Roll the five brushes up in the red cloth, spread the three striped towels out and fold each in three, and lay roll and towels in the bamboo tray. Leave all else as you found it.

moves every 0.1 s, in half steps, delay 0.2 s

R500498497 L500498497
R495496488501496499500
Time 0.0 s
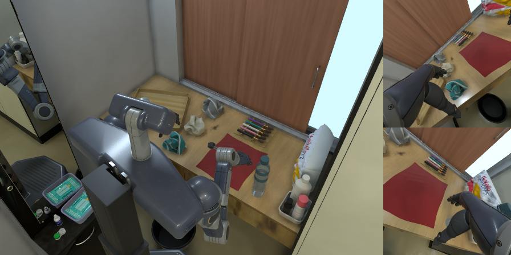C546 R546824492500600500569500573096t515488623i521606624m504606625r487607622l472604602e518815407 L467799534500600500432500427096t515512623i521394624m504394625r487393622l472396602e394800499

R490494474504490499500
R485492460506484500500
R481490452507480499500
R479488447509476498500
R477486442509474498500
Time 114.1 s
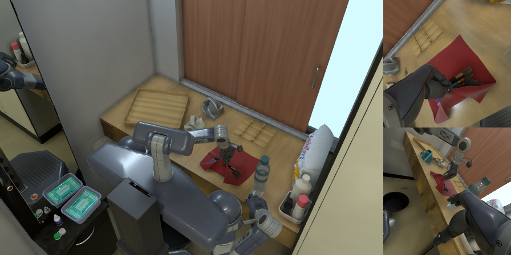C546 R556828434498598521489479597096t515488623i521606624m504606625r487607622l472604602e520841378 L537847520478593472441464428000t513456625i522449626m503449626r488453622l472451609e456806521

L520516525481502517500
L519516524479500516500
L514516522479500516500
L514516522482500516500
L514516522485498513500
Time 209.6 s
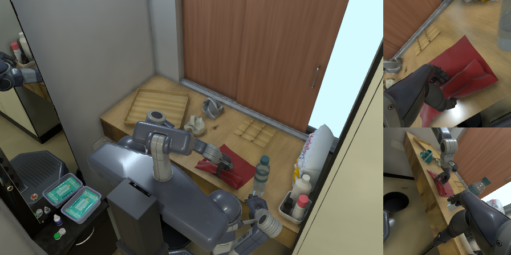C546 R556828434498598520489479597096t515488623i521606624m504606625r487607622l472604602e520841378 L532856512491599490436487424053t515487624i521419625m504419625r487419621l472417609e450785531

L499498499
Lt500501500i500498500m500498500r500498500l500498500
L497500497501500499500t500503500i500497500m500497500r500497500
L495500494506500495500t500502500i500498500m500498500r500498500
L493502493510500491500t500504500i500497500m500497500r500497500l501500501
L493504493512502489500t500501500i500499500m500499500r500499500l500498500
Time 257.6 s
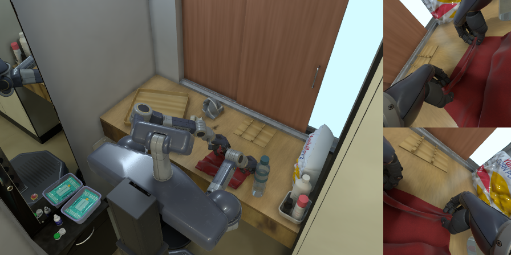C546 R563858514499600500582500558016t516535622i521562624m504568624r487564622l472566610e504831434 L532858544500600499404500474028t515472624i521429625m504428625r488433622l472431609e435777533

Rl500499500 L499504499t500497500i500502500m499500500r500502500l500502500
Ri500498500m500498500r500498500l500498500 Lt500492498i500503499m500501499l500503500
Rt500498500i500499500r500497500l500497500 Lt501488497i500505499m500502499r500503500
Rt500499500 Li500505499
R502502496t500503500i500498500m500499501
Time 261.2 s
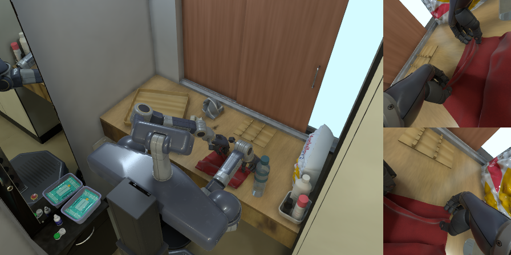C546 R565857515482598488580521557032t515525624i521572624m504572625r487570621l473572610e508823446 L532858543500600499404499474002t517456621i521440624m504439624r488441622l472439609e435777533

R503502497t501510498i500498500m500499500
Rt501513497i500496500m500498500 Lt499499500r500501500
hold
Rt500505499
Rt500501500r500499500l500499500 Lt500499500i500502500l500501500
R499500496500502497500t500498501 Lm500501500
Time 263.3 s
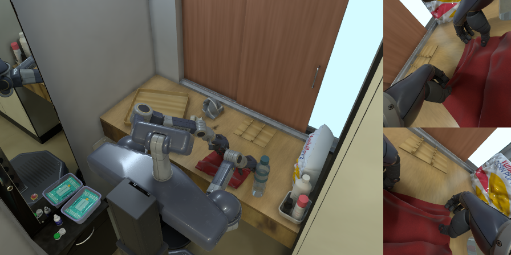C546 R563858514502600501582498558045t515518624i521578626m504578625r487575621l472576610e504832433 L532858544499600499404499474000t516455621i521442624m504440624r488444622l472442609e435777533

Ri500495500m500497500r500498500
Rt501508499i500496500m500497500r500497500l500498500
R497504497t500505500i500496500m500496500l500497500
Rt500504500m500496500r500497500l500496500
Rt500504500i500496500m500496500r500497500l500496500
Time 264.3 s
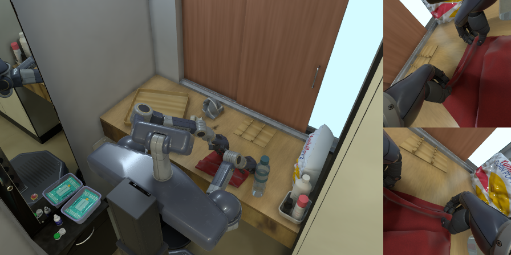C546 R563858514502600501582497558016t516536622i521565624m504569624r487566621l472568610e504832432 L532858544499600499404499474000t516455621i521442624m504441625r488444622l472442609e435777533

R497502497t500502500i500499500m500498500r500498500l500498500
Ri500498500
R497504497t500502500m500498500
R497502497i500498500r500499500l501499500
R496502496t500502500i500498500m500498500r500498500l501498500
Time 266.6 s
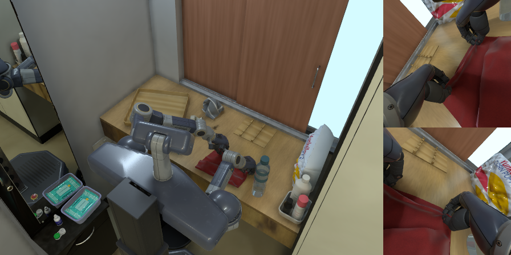C546 R561857513502600501582498558000t516543622i521557624m504560624r487557621l473559610e502832433 L532857544499600499404499474000t516455621i521442624m504441625r488444622l472442609e435776534

R498496513 L499494514
R498498513 L499496514
R499498514 L499496514
R499496514 L499494514e503498500
R498496513 L499494514
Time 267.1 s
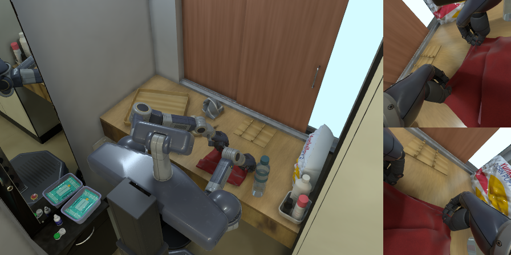C546 R561856516502600501582498558000t516544621i521558624m504559624r487556621l473558610e502830435 L532855547499600499404499474000t516455621i521442624m504441625r488444622l472442609e434776534

R496496514 L499494514
R496498514 L499494514
R498498513 L499494514
R499498514 L499496514
R498498513 L499496514
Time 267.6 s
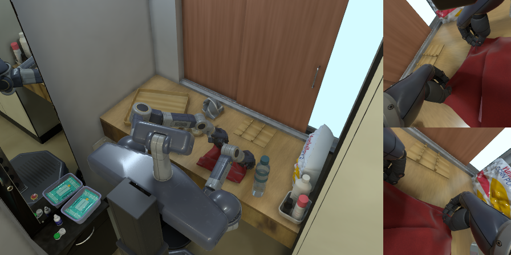C546 R560855521502600501582498558000t516544621i521558624m504559624r487556621l473558610e503828439 L532854552499600499404499474000t516455621i521442624m504441625r488444622l472442609e434776534

R500498506
R500498500
hold
hold
hold
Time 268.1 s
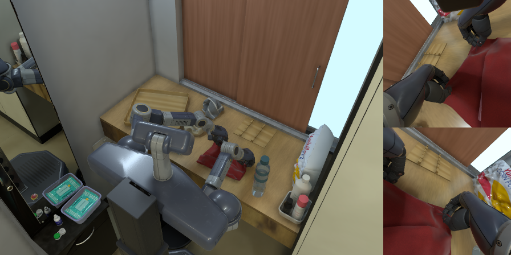C546 R560855524502600501582498558000t516544621i521557624m504559624r487556621l473558610e503827441 L531853555499600499404499474000t516455621i521442624m504441625r488444622l472442609e434777533

hold
hold
hold
hold
hold
R503492497500496503500 L497482497501500499500
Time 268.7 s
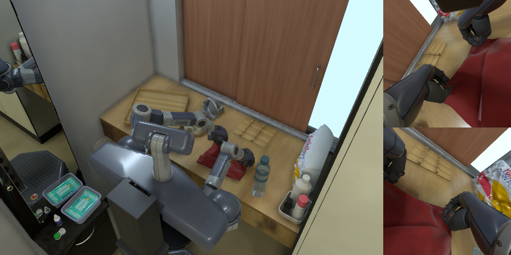C546 R560855524502600501582498558000t516544621i521557624m504559624r487556621l473558610e503827440 L531853555499600499404499474000t516455621i521442624m504441625r488444622l472442609e434777533

R506486497498492504500 L493466495
R502482493 L489460488
R495482488 L487462480e482470501
R488482484 L483462472e482464501
R488482481 L479462468
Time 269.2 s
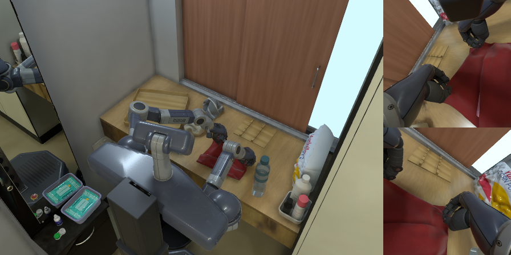C546 R560852523500600500580500560000t516544621i521557624m504559624r487556621l473558610e503826441 L529846553500600500404500474000t516455621i521442624m504441625r488444622l472442609e430772534

R487482480 L476464465
R487482480 L475468463
R487482480 L474474462
R487482480 L474478462e476474495
R490482480 L476480465e478472493
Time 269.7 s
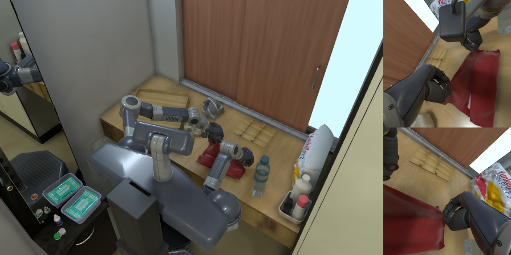C546 R557847519500600501580499561000t516544621i521557624m504559624r487556621l473558610e501827439 L523837545500600500404500474000t516455621i521442624m504441625r488444622l472442609e424765533

R487482480 L479482468
R487482480 L482484471
R488480481 L483482475
R488482481e489494497 L486484478
R488482481 L490486482
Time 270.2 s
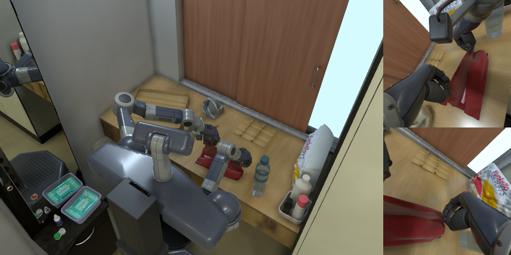C546 R553842513500600501580499560000t516544621i521557624m504559624r487556621l473558610e499829436 L517832536500600500404500474000t516455621i521442624m504441625r488444622l472442609e416758531

R494488487 L495492488
hold
R500500497499500501500
hold
hold
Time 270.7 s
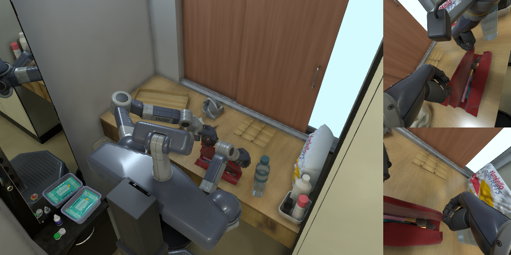C546 R551840511500600500580500561000t516544621i521557624m504559624r487556621l473558610e497828436 L515830534500600500404500474000t516455621i521442624m504441625r488444622l472442609e415756530

hold
hold
hold
hold
hold
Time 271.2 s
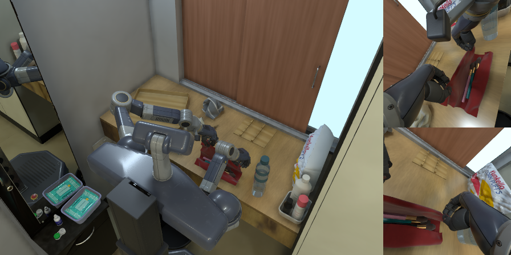C546 R551840511500600500580500561000t516544621i521557624m504559624r487556621l473558610e497828436 L515830534500600500404500474000t516455621i521442624m504441625r488444622l472442609e415756530

hold
hold
hold
hold
hold
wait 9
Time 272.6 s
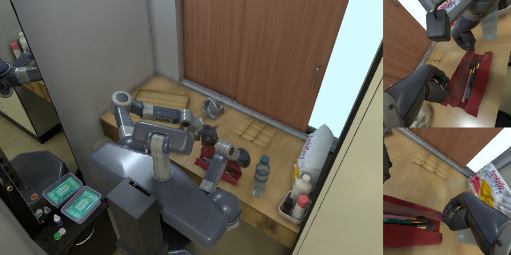C546 R551840511500600500580500561000t516544621i521557624m504559624r487556621l473558610e497828436 L515830534500600500404500474000t516455621i521442624m504441625r488444622l472442609e415756530

hold
hold
hold
hold
hold
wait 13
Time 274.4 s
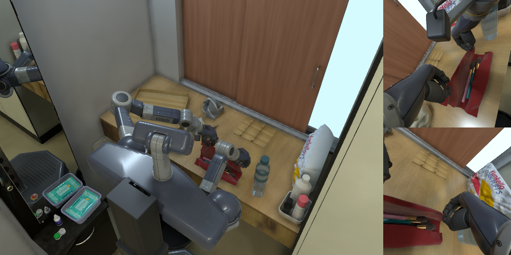C546 R551840511500600500580500561000t516544621i521557624m504559624r487556621l473558610e497828436 L515830534500600500404500474000t516455621i521442624m504441625r488444622l472442609e415756530

hold
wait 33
R507506505 L510504508
R512514513 L517512519
R516518518 L521520527
R515520519 L524522530
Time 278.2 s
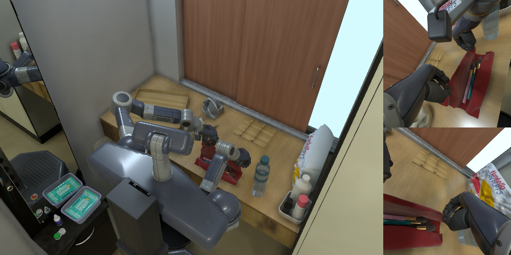C546 R552841512500600500580500561000t516544621i521557624m504559624r487556621l473558610e498828436 L516831536500600500403500474000t516455621i521442624m504441625r488444622l472442609e416757530

R513520518 L525522531e529522509
R515518516 L527522532e532520509
R516518515 L527526532
R515520516 L527530532
R515522516 L525532531
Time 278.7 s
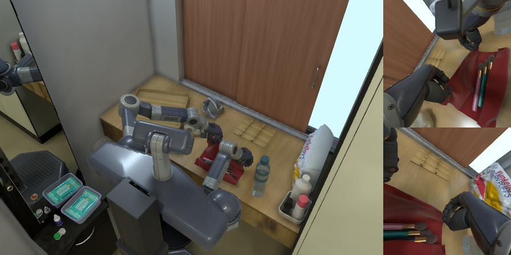C546 R557847518500600500580501561000t516544621i521557624m504559624r487556621l473558610e501826439 L524839546500600500404499474000t516455621i521442624m504441625r488444622l472442609e425764533

R515520516 L524534530
R512522513 L521538524
R511522512 L517540519e527534500
R508522509 L512540513e524526500
R507520507 L509538510
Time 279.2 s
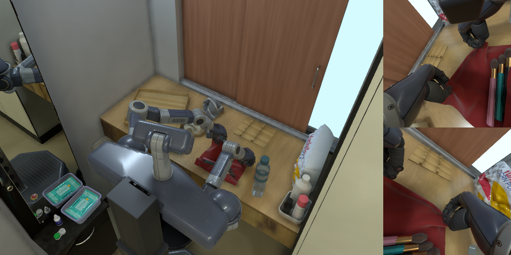C546 R560854523500600500580501561000t516544621i521557624m504559624r487556621l473558610e503826441 L530849554500600499403499474000t516455621i521442624m504441625r488444622l472442609e432774534

R505516506 L507532507
R504514502 L504526502
R500510497497500506500t500499500i500499500r500501500l500501500 L499516499498500507500t500501501i500502500r500499500l500499500
R496504496492500512500t500491502i500503501m500503501r500505500l500505500 L494506497496500514500t499509502i500498501m500497500r500495500l500495500
R499498496488500516500t499487503i500506501m500504501r500507500l500506500 L497498497496500520500t499513503i500495501m500496501r500492500l500493500
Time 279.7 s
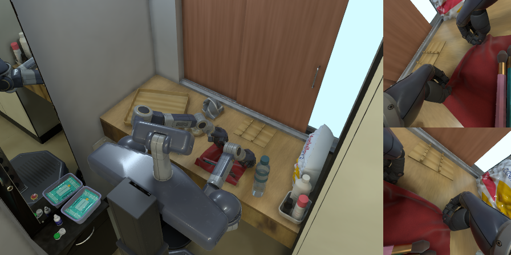C546 R561858524499600499580501560000t516544621i521557624m504559624r487556621l473558610e504826441 L532858556499600499404499474000t516455621i521442624m504441625r488444622l472442609e435780533

R500498497488500516500t499487502i500507501m500505501r500507500l500506500 L499496499496500520500t499512502i500494501
R504498502491500511500t499492501i500507501l500505500 L504498502496500514500t500508501i500493501m500497501r500495500l500496500
R507500505t500495501i500507502m499504501r500503500 L510498505t500505500i500493501m500497500r500497500l500497500
R510500508499500501500i501507502 L510500508i500493501
R511500506t500498500i501508501m500503500r500502500l500502500 L510500508t500503500i500494501m500498500r500498500l500497500
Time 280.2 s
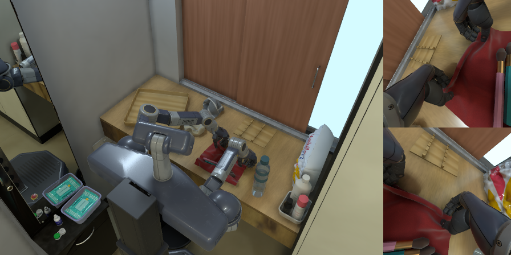C546 R561858525487599490579516560019t515530624i521562624m504564625r487565621l473567610e507821449 L531857557484599496405484474019t515470624i521437625m504436626r488435622l472434609e443778533

R511502506i501508501m500503500 L511500509500500503500i500494501
R511502509499500501500t500498500i500508501r500502500l500502500 L511500509t500502500i500494500m500498500r500498500l500498500
R511502509i500508501 L511502509
R510502508t500498500i500509501m500501500r500502500l500502500 L510502508t500502500i500494500m500498500r500498500l500498500
R511502506 L510500508500500503500
